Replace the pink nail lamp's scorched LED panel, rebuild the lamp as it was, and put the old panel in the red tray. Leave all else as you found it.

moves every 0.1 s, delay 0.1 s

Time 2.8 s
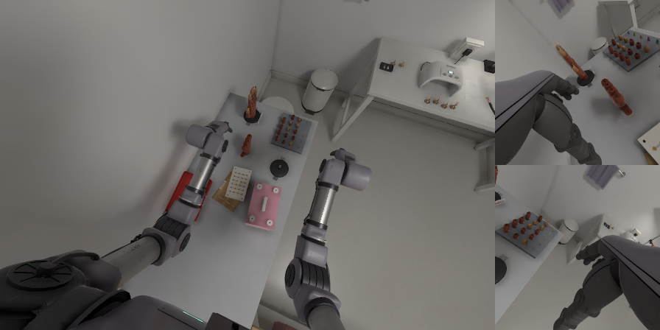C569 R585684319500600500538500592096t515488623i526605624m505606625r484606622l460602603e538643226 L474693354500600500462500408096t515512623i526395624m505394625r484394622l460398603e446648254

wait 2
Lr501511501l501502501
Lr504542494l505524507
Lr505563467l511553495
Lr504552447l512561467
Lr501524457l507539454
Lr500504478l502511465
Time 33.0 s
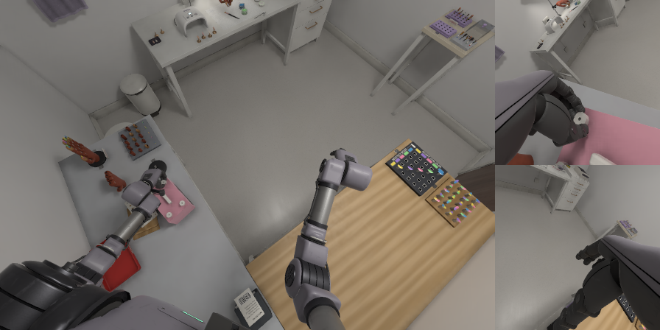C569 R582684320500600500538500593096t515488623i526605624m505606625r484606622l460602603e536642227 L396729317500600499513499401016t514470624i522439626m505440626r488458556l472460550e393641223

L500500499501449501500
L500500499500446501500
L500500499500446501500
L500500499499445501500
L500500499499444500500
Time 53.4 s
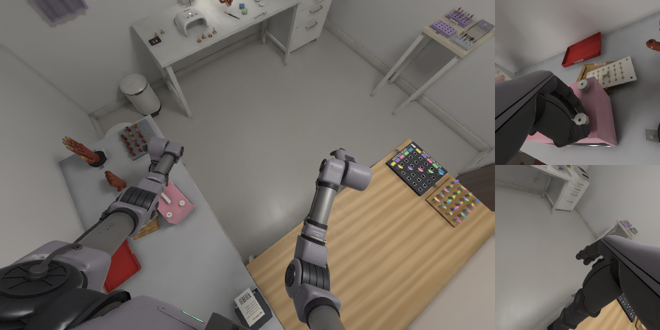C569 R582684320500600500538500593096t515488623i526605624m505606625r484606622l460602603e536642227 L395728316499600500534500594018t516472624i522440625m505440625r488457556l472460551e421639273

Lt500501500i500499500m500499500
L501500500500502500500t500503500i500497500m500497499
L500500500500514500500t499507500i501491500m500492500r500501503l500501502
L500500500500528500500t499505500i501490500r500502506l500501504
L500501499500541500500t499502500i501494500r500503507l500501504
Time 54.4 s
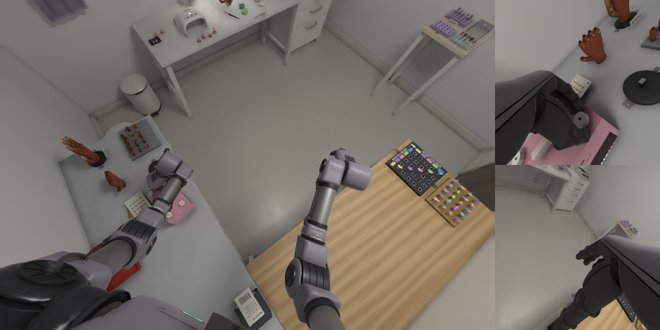C569 R582684320500600500538500593096t515488623i526605624m505606625r484606622l460602603e536642227 L395729317500600499596500527032t515477624i523430625m505430625r489460565l473462558e419648248

L500499501501521501500
hold
hold
hold
hold
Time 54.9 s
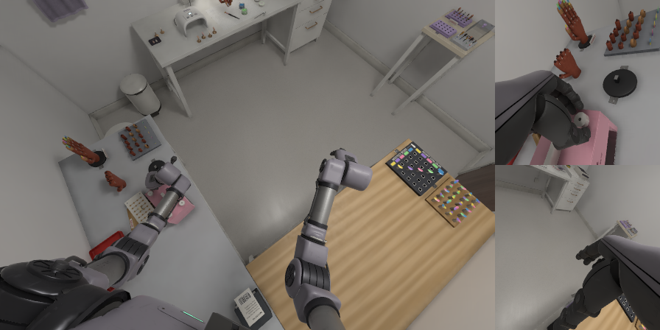C569 R582684320500600500538500593096t515488623i526605624m505606625r484606622l460602603e536642227 L395728317499600500600501492032t515476624i523430625m505430625r489460566l473462559e416649239

hold
Lt500497500i500503500m500504500
Lt500496500i500504500m500505500
Lt500496500i500504500m500505500
Lt500496500i500504500m500505500
Lt500497500i500504500m500505500
Lt500499500i500504500m500505500
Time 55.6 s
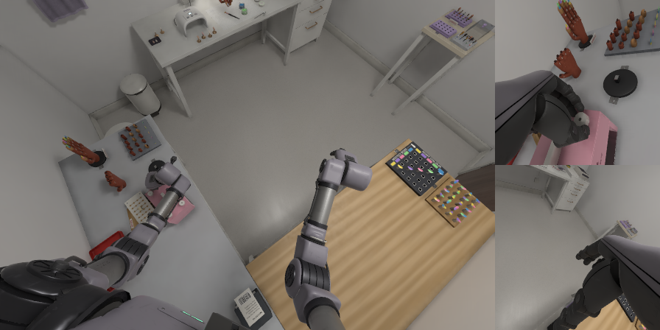C569 R582684320500600500538500593096t515488623i526605624m505606625r484606622l460602603e536643227 L395729317499600500600501493022t515472624i522434625m505436625r489460566l473462559e416649239

Lt500502500i500504500m500505500
Li500504500m500501500
Lt500497499i500501500m500502499
Lt500490498i500502499m500504498r500500499l500500499
Lt501486497i500505498m500506497r500500497l500500497
Lt501490498i500504498
L500500500500493500500i500505499r500500497
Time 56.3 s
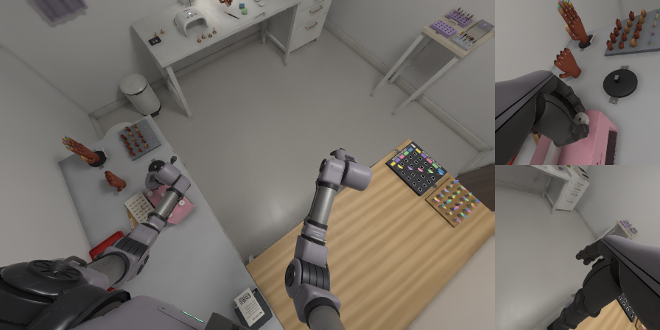C569 R582684320500600500538500593096t515488623i526605624m505606625r484606622l460602603e536642227 L395729317499600500600501493016t515471624i522438625m505440625r489460564l473462557e416649239

L499501500500479499500r500500497l500500498
L499501500500466499500m500505498l500500498
L499500500499457500500t501490497i500505498r500500497l500500498
L500500500499452500500t502488497m500506498r500499497l500499498
L500500500499450500500t502486497i500506498l500499498
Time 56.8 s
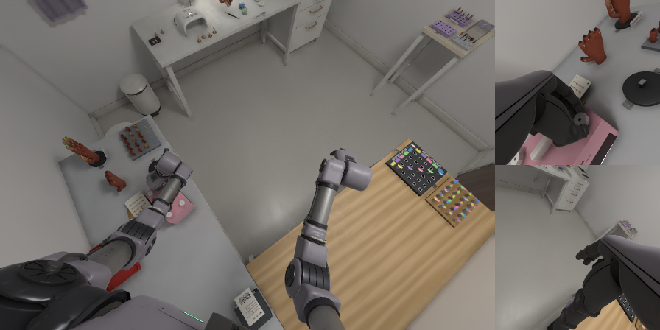C569 R582684320500600500538500593096t515488623i526605624m505606625r484606622l460602603e536642227 L395729317500600500589500545016t514471624i522439625m505441625r489460560l473462554e419648251

L500500499499453500500t502486496m500507497r500499498l500499498
L500500499499460500500r500499498l500499498
L500500499500472500500
L500500499500486500500r500499499l500499499
hold
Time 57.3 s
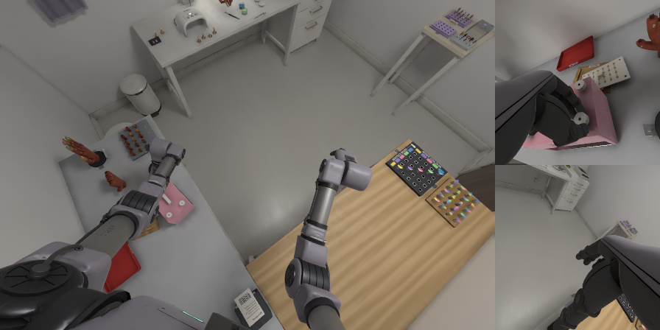C569 R582684320500600500538500593096t515488623i526605624m505606625r484606622l460602603e536643227 L395729316500600500541500591016t515470624i522439625m505441625r488458556l472461551e421640271

Lt502491498i500505499m500505499r500499499
hold
L499498500m500505498
L499494500t501491498
L499490500
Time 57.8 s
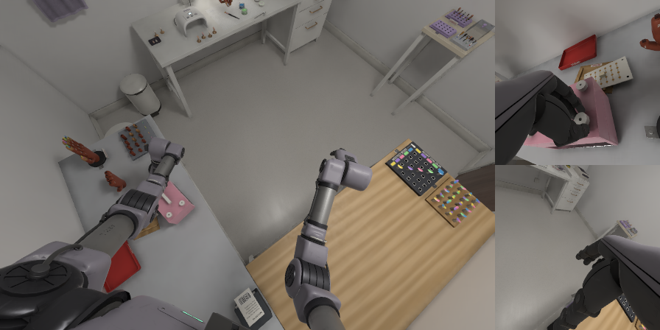C569 R582684320500600500538500593096t515488623i526605624m505606625r484606622l460602603e536642227 L395728316500600500539500592016t516471624i522439625m505441625r488457555l472460551e421640271

L500489500
L501491500
L500496500
hold
hold
